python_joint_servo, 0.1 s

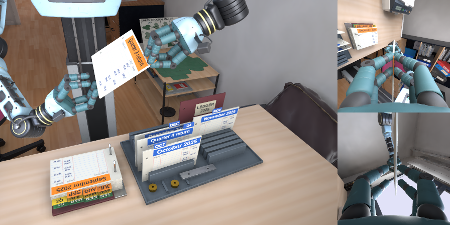R joints 42 15 -71 47 7 81 55, 493 29 1089, 1 83 56, 11 -55 83, 18, tips 19 -17 131, 19 17 131, -19 17 132, -19 -17 131. L joints 89 53 -90 72 -35 74 -74, 557 186 1188, 0 -84 -55, 12 -54 83, 0, tips 18 6 130, 19 -6 130, -19 -6 130, -19 5 130. Torso joints 831. Base. Camera 1111 73 1438, -77 23 -59, 25 97 6
right.servo_j([0.732, 0.261, -1.232, 0.818, 0.124, 1.418, 0.957])
right.gripper.move(0.018)
right.move_thumb(0.019, -0.017, 0.131)
right.move_index(0.019, 0.017, 0.131)
right.move_middle(-0.019, 0.017, 0.132)
right.move_ring(-0.019, -0.017, 0.131)
left.servo_j([1.552, 0.929, -1.568, 1.249, -0.605, 1.297, -1.284])
left.gripper.move(0.000)
left.move_thumb(0.018, 0.006, 0.130)
left.move_index(0.019, -0.006, 0.130)
left.move_middle(-0.019, -0.006, 0.130)
left.move_ring(-0.019, 0.005, 0.130)
torso.move(0.831)
base.move(0.000, 0.000, 0.000)

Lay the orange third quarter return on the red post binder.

right.servo_j([0.749, 0.296, -1.235, 0.937, 0.116, 1.310, 0.973])
right.gripper.move(0.010)
right.move_thumb(0.019, -0.012, 0.131)
right.move_index(0.019, 0.012, 0.131)
right.move_middle(-0.019, 0.011, 0.132)
right.move_ring(-0.019, -0.012, 0.131)
left.servo_j([1.552, 0.929, -1.568, 1.247, -0.603, 1.299, -1.284])
left.move_thumb(0.018, -0.017, 0.116)
left.move_index(0.019, 0.029, 0.103)
left.move_middle(-0.019, 0.027, 0.105)
left.move_ring(-0.019, -0.027, 0.104)
